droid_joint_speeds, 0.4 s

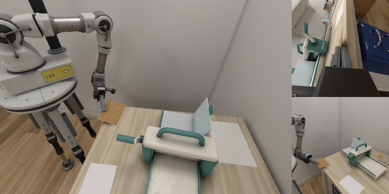R joints -83 87 7 112 100 -85 94, 236 211 22, 94 -30 -16, -23 -22 -95, 1. Torso joints 350. Camera 782 88 550, -61 45 -65, 60 80 -1

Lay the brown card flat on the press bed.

[0.02, -0.19, 0.01, 0.18, 0.02, -0.01, -0.01, 1.00, 0.000]
